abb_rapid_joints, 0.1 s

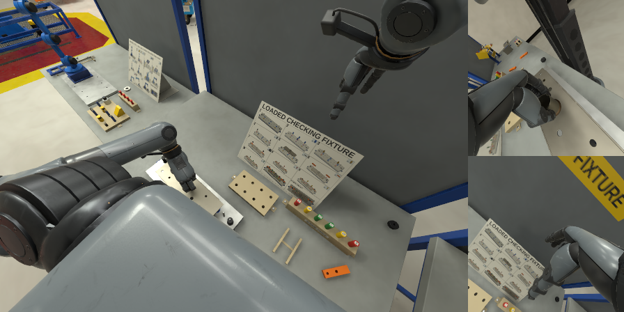R joints 92 50 -57 104 -110 95 -110, 505 12 487, 0 0 -100, 100 0 0, 96, tips 17 -13 122, 29 106 124, 6 107 125, -18 107 121. L joints -39 58 10 127 92 -85 -97, 232 350 114, -2 -1 -100, 30 95 -1, 27, tips 17 -25 123, 26 -70 125, 6 -68 124, -14 -43 56. Torso joints 836. Base. Camera 109 40 728, 46 31 -83, 56 -83 0
T_ROB_R: MoveAbsJ [92.4,49.7,-57.0,103.9,-110.0,95.2,-109.6], vmax, fine, tool0;
T_ROB_R: g_MoveTo 96.0;
T_ROB_R: Set_thumb [16.8,-12.7,121.9];
T_ROB_R: Set_index [29.1,105.9,123.5];
T_ROB_R: Set_middle [5.6,107.0,124.6];
T_ROB_R: Set_ring [-18.0,106.8,121.1];
T_ROB_L: MoveAbsJ [-38.6,58.4,9.6,127.1,92.1,-85.0,-96.6], vmax, fine, tool0;
T_ROB_L: g_MoveTo 27.0;
T_ROB_L: Set_thumb [17.4,-25.3,123.3];
T_ROB_L: Set_index [25.6,-69.6,124.8];
T_ROB_L: Set_middle [5.6,-68.0,124.5];
T_ROB_L: Set_ring [-13.5,-42.5,56.5];
Set_torso [835.9];
Set_base [0.0,0.0,0.0];

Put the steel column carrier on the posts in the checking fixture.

T_ROB_R: MoveAbsJ [92.4,49.9,-56.9,104.1,-110.0,95.2,-109.6], vmax, fine, tool0;
T_ROB_L: MoveAbsJ [-38.2,58.5,9.4,126.6,92.5,-85.4,-96.6], vmax, fine, tool0;
T_ROB_L: g_MoveTo 12.1;
T_ROB_L: Set_thumb [21.2,-55.3,112.2];
T_ROB_L: Set_index [24.6,-52.5,119.9];
T_ROB_L: Set_middle [5.6,-54.2,118.8];
T_ROB_L: Set_ring [-13.4,-42.6,56.4];
